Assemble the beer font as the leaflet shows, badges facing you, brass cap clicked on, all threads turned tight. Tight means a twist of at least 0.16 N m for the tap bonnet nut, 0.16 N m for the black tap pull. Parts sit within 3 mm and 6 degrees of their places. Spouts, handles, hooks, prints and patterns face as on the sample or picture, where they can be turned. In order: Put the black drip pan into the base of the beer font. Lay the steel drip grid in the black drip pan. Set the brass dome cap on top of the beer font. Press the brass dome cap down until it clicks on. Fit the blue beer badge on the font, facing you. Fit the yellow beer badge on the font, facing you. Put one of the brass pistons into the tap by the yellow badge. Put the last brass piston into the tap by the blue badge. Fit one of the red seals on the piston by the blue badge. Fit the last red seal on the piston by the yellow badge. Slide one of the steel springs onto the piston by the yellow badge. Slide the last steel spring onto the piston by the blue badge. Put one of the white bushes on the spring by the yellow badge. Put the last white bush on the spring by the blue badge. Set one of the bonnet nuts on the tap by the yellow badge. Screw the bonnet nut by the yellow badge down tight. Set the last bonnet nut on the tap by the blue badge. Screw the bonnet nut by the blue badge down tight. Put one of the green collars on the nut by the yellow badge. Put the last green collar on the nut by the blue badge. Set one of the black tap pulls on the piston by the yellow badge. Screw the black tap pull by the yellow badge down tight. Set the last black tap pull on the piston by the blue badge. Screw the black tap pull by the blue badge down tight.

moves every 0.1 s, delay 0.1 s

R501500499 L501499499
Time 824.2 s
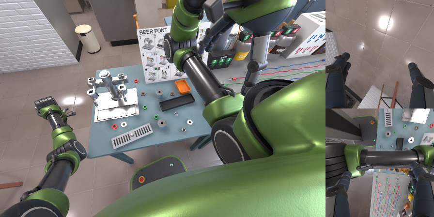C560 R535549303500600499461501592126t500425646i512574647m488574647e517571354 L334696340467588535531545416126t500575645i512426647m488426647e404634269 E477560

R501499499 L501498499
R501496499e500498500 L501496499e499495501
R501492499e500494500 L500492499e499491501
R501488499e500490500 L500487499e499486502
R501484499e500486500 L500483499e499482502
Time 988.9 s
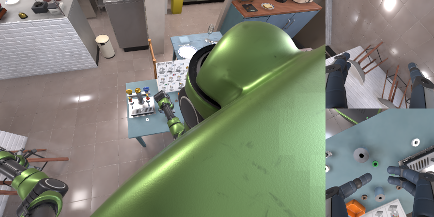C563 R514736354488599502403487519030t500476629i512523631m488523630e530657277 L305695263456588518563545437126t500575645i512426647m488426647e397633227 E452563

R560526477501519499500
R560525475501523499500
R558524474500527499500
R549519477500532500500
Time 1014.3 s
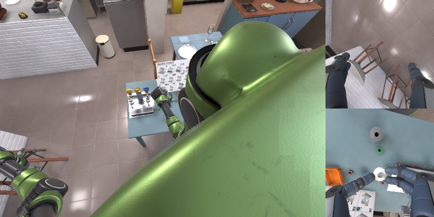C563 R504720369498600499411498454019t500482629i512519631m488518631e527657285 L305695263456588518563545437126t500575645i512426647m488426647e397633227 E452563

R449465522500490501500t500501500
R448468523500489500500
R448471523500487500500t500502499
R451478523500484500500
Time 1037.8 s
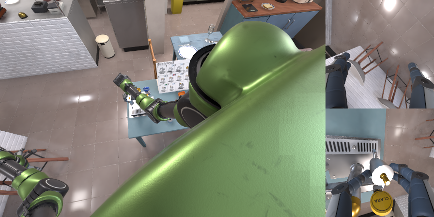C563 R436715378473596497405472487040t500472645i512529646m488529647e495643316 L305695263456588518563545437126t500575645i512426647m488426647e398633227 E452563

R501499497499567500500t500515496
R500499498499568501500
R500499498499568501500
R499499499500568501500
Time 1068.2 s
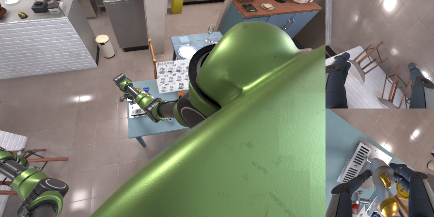C563 R436716377480596518428473564041t500472645i512530647m488531647e494642317 L305695263456588518563545437126t500575645i512426647m488426647e398633227 E452563

Rt500497500i500503500m500503500
Rt500497500i500504500m500504500
Rt500494500i500504499
Rm500502500
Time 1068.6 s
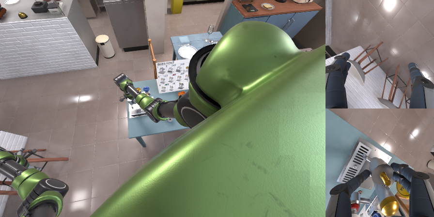C563 R436716377480596519429473565048t500469645i512534647m488534647e494643317 L305695263456588518563545437126t500575645i512426647m488426647e397633227 E452563

Rt500497501i500501500
R501497500500495500500
R501493500500489500500i500499500
R502487501500478500500
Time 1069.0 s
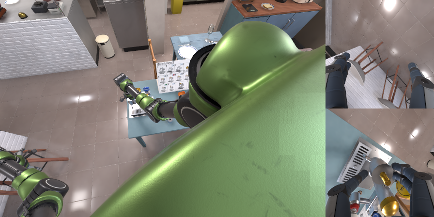C563 R436715378479596518426473561053t500465646i512535647m488535647e495643317 L305695263456588518563545437126t500575645i512426647m488426647e397633227 E452563

R502483501500469500500
R502480501500462500500
R502478501501458500500
R502476501501457500500
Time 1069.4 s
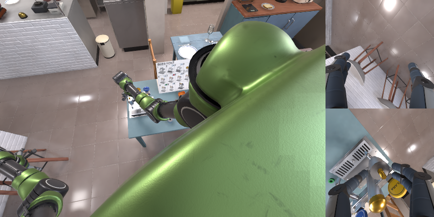C563 R436710378474596509409472532053t500465646i512535647m488535647e495643316 L305695263456588518563545437126t500575645i512426647m488426647e397633227 E452563

R502477501500457499500
R501479501500461499500
R501482499500468500500
R502488494502488505500
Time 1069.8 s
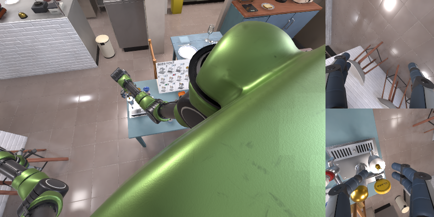C563 R436702378473596495405473484053t500465646i512535647m488535647e495644316 L305695263456588518563545437126t500575645i512426647m488426647e397633227 E452563

R505495488503509510500
R507499481503527515500
R507500477503535517500
R506500477502539517500
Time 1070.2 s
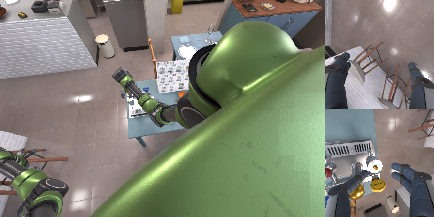C563 R437700374462592503408462493053t500465646i512535647m488535647e504650308 L305695263456588518563545437126t500575645i512426647m488426647e398633227 E452563

R504500482501541515500
R502500487500541512500
R501500491499539509500
R501500494499530505500
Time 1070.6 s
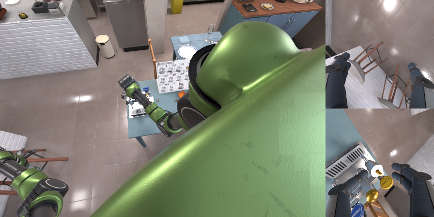C563 R438700369454584529425446539053t500465646i512535647m488535647e511654299 L305695263456588518563545437126t500575645i512426647m488426647e397633227 E452563

R501500495499521502500
R502499497499511500500
hold
hold
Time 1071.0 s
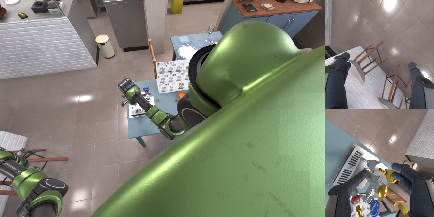C563 R438700367459584536435445552053t500465646i512535647m488535647e512654298 L305695263456588518563545437126t500575645i512426647m488426647e397633227 E452563

hold
R501500500 B500500499
B498498490
B496493474
B493488456
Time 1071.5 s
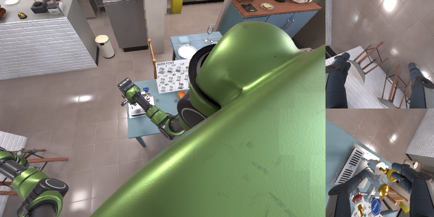C563 R438700368460584536435446553053t500465646i512535647m488535647e514654299 L305695263456588519563545437126t500575645i512426647m488426647e399633229 E452563

R504500502500500501500 B491485443
R505500503 B489483435
B489483434
B490484439
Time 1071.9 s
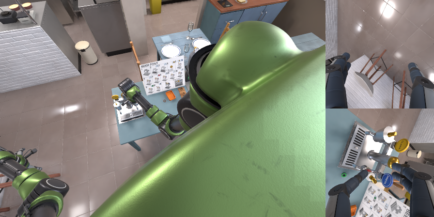C563 R438700368459584536435445553053t500465646i512535647m488535647e515654298 L306695263456588518563545436126t500575645i512426647m488426647e399633229 E452563

B493488451
B495492467
B498497485
R497499497
